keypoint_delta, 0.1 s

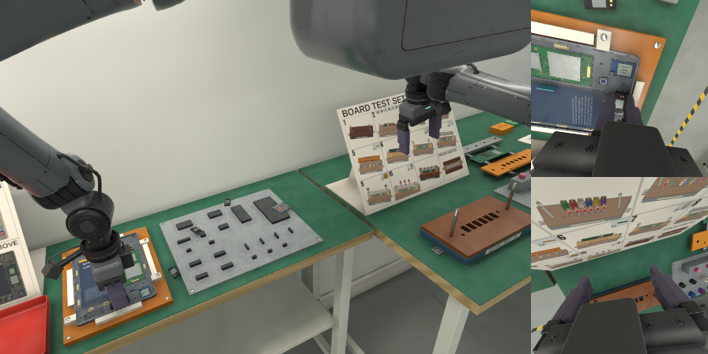R 393 413 881, 18 98 10, 89 -20 42, 94. L -334 561 514, -2 100 -1, 46 0 -89, 17. Base. Camera 587, -3 49 87, 100 6 0

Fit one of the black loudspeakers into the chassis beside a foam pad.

R500500500 L500500499506501487493501514 B500500500
